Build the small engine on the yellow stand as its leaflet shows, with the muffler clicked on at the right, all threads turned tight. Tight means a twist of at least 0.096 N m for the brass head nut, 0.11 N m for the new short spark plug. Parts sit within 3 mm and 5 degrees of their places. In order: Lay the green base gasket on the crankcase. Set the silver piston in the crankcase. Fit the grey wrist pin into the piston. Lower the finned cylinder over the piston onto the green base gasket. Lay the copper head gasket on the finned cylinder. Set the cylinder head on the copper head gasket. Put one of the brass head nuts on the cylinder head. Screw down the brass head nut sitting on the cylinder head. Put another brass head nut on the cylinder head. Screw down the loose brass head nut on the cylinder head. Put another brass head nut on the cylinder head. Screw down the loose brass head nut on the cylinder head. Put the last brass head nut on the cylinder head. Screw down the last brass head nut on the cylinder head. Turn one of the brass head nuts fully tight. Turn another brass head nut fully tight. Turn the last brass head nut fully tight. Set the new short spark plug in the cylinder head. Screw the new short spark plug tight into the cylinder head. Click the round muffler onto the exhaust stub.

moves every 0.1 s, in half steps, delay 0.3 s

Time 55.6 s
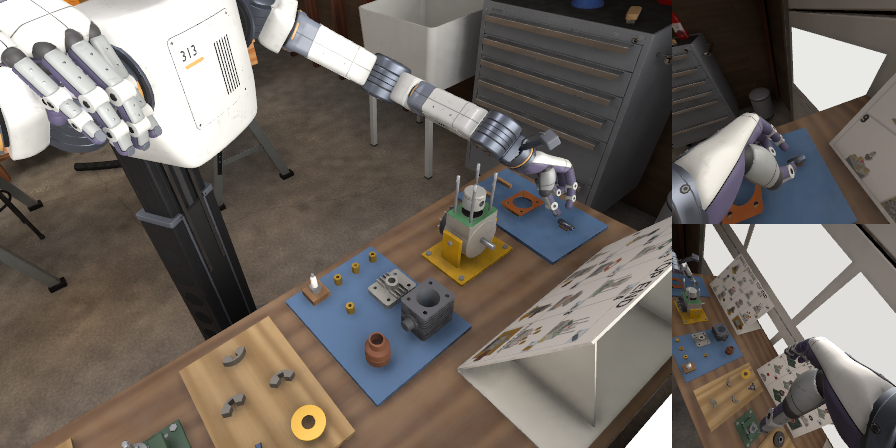C541 R440543342500600500591500458096t515488623i521606624m504606625r487607622l472604602e346533334 L601653421526586457415500448012t515472624i515434625m506457573r490460565l478461558e519610497

L504536498t500496499i500502500
L502532498t501494499i501504499m500500497r500499498l501500498
L498520500t500501500i500500501m500500501r500500501l501500501
Lt500499500i500501500m500500501r500499500l501500500
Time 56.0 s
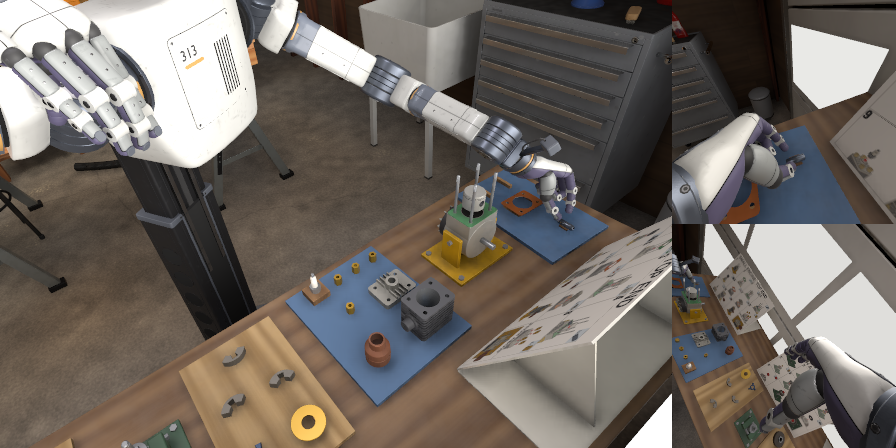C541 R440543341500600500591500458096t515488623i521606624m504606625r487607622l472604602e346533334 L602659420526587457414500448007t515468624i515436625m506457574r490460566l478461559e518611495

Lt500497499i500504499m500500498r500499498l500500498
Lt500503501i499500500m500500501r500500501l500500501
Lt500499501i500502501m500500501r500501501
Lt500499501l500500502
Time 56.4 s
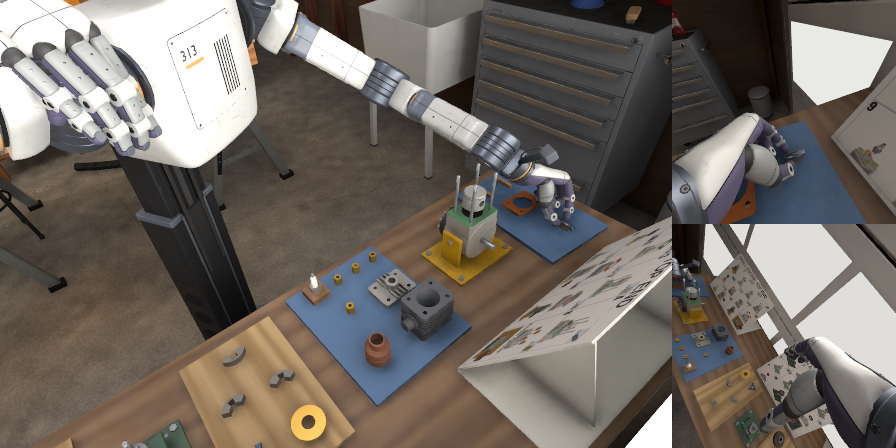C541 R440543341500600500591500458096t515488623i521606624m504606625r487607622l472604602e346533334 L602661420526586457414500448003t515466623i516440624m507457572r490459564l479461558e517612494

Lt500496500i501504500
Lt500495500i501505500
Lt499500500i500505500
Lt500498499i500502499
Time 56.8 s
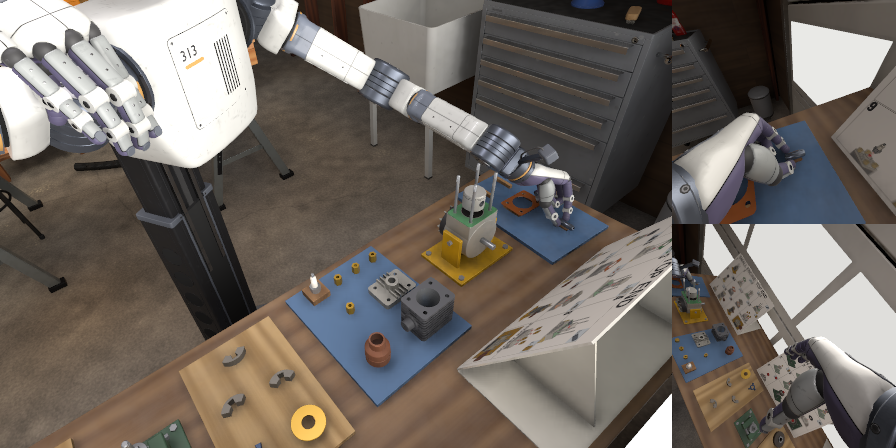C541 R440543341500600500591500458096t515488623i521606624m504606625r487607622l472604602e346533334 L602661420526586457414500448002t515466624i516441625m507457574r490460566l479461560e517612494

Lt500494498i500505498m500500498r500499499l500500498
Lt501492497i501506497m500500497r500500497
Lt501492498m500500497l501500497
Li501506498m500500497r500500497
